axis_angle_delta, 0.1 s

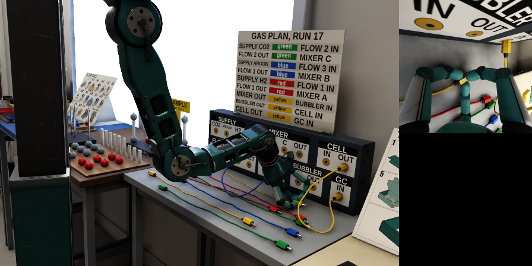R 576 37 11, 53 -37 -76, -18 -93 32, 13, tips 0 -14 136, 9 5 135, -17 10 136. Base. Camera -50 -882 456, 31 93 -22, 95 -31 3

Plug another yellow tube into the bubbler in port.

position: 0.0 0.0 0.0; rotation: 0.36 -0.91 0.19 0.1; gripper: 0.0; thumb: 0.0 0.5 -0.4; index: -0.6 -0.4 -0.5; middle: 0.9 -0.6 -0.7
base: 0.0 0.0 0.0
